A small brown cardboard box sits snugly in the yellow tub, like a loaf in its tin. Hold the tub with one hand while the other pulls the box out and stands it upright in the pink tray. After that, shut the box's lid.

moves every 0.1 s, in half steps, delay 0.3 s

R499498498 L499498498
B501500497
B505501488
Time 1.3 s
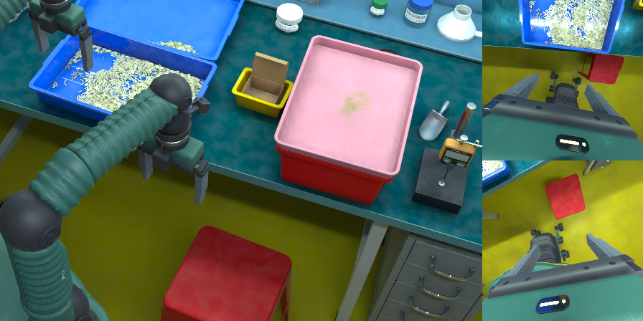C552 R485783457500600500589500455110e437722396 L419778539500600500589500455110e377740481

B510502476
B514503465
B518504454
B522504445
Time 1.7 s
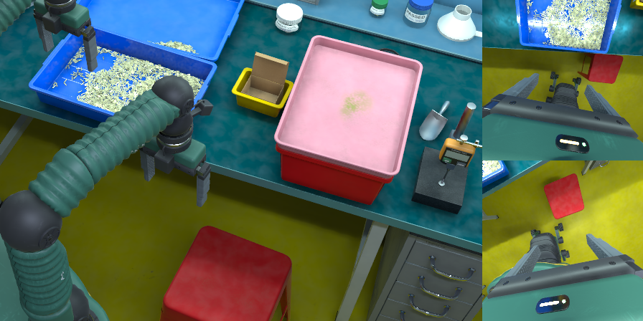C552 R487783455500600500588500453110e437722396 L423778539500600500588500452110e378740482

R497496499 B526504437
B528504431
B529505427
B530505425
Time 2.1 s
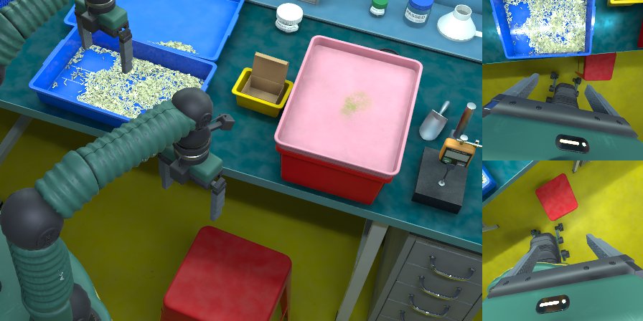C552 R497783447500600500578500438110e438722397 L449778541500600500578500438110e397740492

B531505424
B530505426
B528504430
L496496498 B526504435
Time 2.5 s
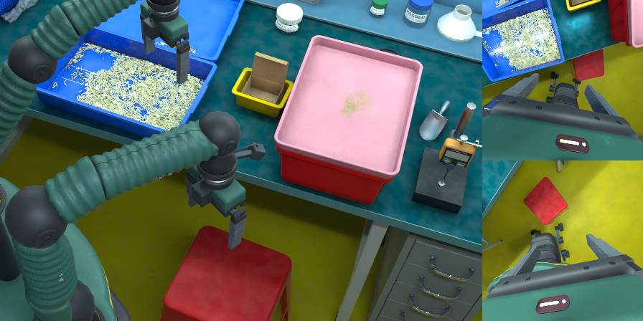C552 R509783433500600500562500422110e439722398 L484778535500600500562500421110e421740500

B524504442
B520504451
B515503462
B511502473
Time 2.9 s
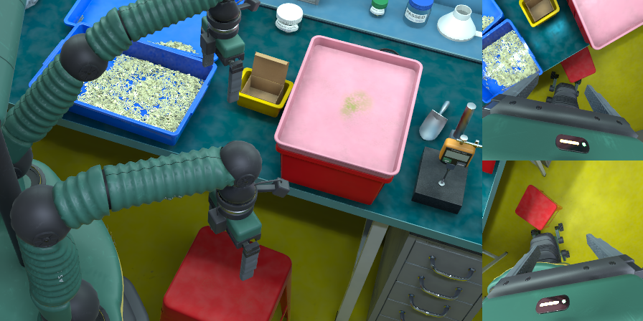C552 R516783418499600500545500411110e441722398 L512778524499600500545500411110e443740502

B506501484
hold
hold
hold
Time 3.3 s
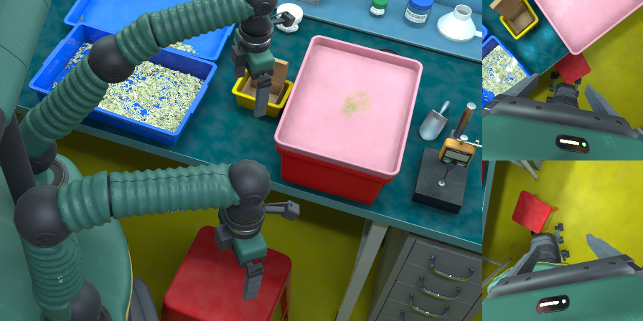C552 R518783412499600500537500407110e441722398 L524778517499600500537500407110e453740502

hold
hold
hold
hold
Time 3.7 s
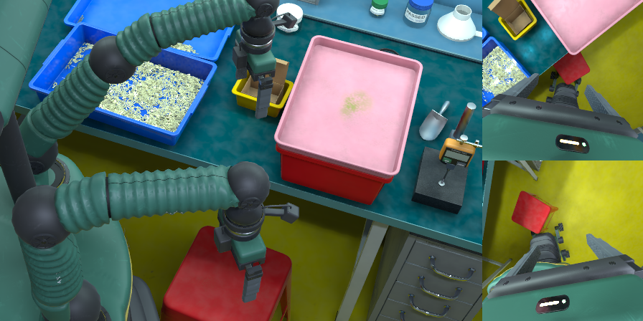C552 R518783411500600500537500407110e441722398 L524778517500600500536500407110e453740501

R497502515504502500500 L498500508502498499497
R500508535507504500488 L498506517502494499485
R501516562513506499500 L498514532502490496500
R502524587521508500480 L498520545504488495488
R501528601523510500500 L498522552506486494500
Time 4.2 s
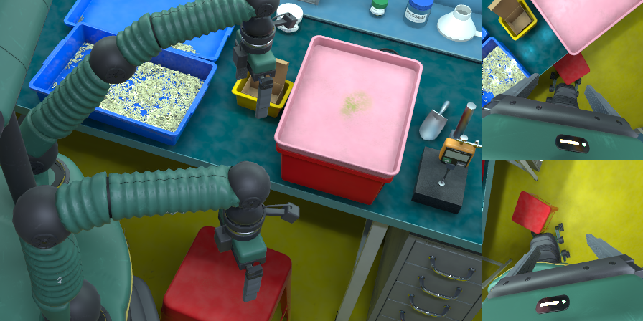C552 R518783413499600501536501407110e441722398 L524778518500600501537500407107e453740502

R502530607525512499490 L499522554507484492488
R504530611527512498500 L497522555507484492500
R502530610527510498491 L497522555508484493488
R503528609527512498500 L499522554508484493500
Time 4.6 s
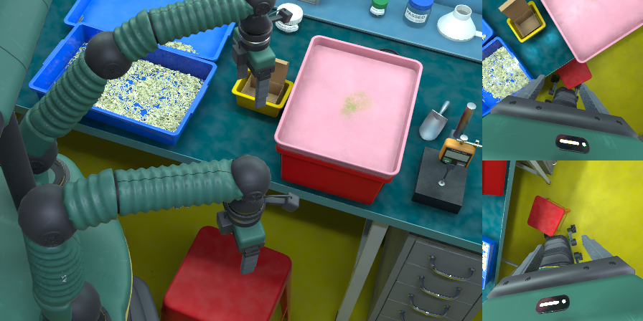C552 R519789429499599514531513406089e444722399 L524783526502600503545502411083e450738503

R504528611527512498490 L499522554506484494488
R506528610527512498500 L499522554506484494500
R503530609527512498490 L500524556508484493488
R505528608527512498500 L500522556508484493500
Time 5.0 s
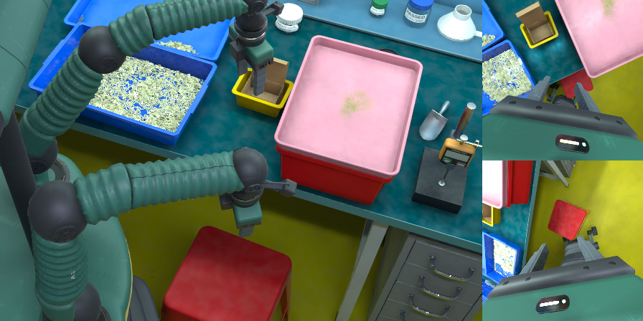C552 R520797456502594533522532408063e448723402 L524789539507599509557504418052e447736506

R504526606527510498491 L499522554508484493488
R505526608530510499500 L499522554507484492500
R505528608529512497490 L496524553507484492488
R504528606527512498500 L498524552506484494500
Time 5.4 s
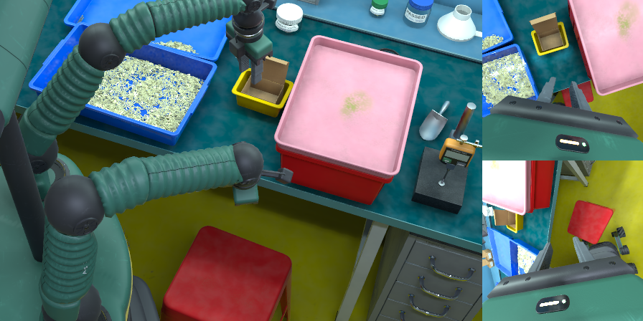C552 R522804479505587549514548413043e454724406 L524794551510598515566505425028e447737508

R506526605527512498493 L498524552506484494500
R507526603529512497500 L500528551508484493500
R506528594529512497500 L499528547508484493500
R506528573527512498500 L497528539506486494500
